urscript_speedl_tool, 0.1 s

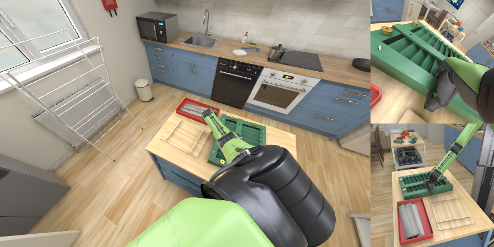R 243 765 486, 0 100 0, 93 1 -38, 30, tips 16 16 107, 16 77 108, 6 44 74, -10 41 66. Base. Head -35 52. Camera 802, 0 79 62, 100 0 0

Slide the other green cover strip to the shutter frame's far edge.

speedl(in_tool([0.000, 0.000, 0.000, 0.00, 0.00, 0.00]), a=5)
rq_move(194)
set_thumb([0.000, 0.020, 0.000])
set_index([0.000, -0.010, 0.000])
set_middle([0.000, 0.000, 0.000])
set_ring([0.000, 0.000, 0.000])
set_base([0.000, 0.000, 0.00])
set_head([0.00, 0.00])
